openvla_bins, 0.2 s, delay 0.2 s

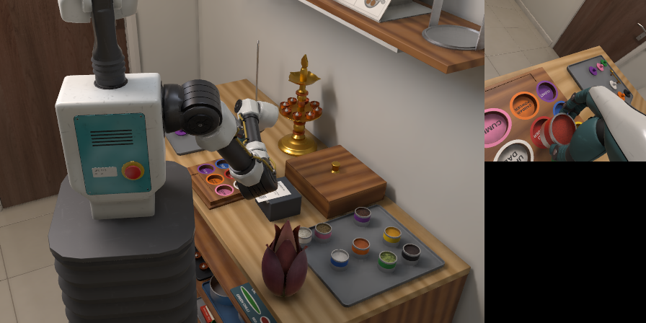R -22 -17 1882, -2 83 56, -77 -37 52, 43, tips 15 17 125, 23 75 125, 5 74 125, -10 43 55, -22 42 51. Base. Camera 1924, 2 -83 -56

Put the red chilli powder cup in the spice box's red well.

125 142 139 128 128 128 73 128 128 128 128 128 128 128 128 128 128 128 128 128 128 128 128 128 128
